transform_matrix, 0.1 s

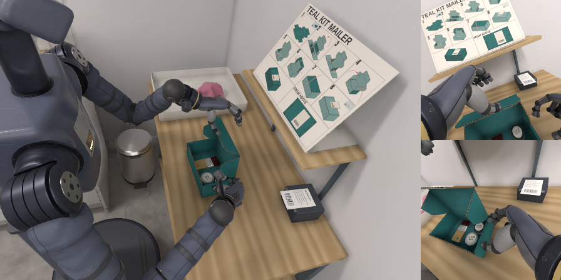R 512 -69 122, -14 74 -66, 99 11 -10, 50, tips 15 14 124, 24 80 126, 6 79 126, -10 40 66, -21 39 59. L 546 47 291, 40 -34 -85, -91 -5 -41, 60, tips 15 -9 124, 21 -84 125, 5 -84 126, -13 -85 122, -27 -87 109. Base. Camera 258 -550 920, 24 64 -73, 96 -27 9
right matrix: 0.001 0.990 -0.144 0.512 0.665 0.107 0.739 -0.069 0.747 -0.097 -0.658 0.122; gripper: 0.050; thumb: 0.015 0.014 0.124; index: 0.024 0.080 0.126; middle: 0.006 0.079 0.126; ring: -0.010 0.040 0.066; little: -0.021 0.039 0.059
left matrix: -0.100 -0.909 0.404 0.546 -0.941 -0.046 -0.335 0.047 0.323 -0.413 -0.851 0.291; gripper: 0.060; thumb: 0.015 -0.009 0.124; index: 0.021 -0.084 0.125; middle: 0.005 -0.084 0.126; ring: -0.013 -0.085 0.122; little: -0.027 -0.087 0.109
base: 0.000 0.000 0.000

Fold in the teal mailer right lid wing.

right matrix: 0.077 0.996 -0.047 0.501 0.819 -0.036 0.573 -0.050 0.569 -0.083 -0.818 0.105; index: 0.024 0.080 0.125; middle: 0.006 0.080 0.126
left matrix: 0.009 -0.987 0.160 0.566 -0.942 -0.062 -0.329 0.049 0.334 -0.148 -0.931 0.279; thumb: 0.015 -0.010 0.124; index: 0.021 -0.084 0.126; little: -0.027 -0.086 0.110
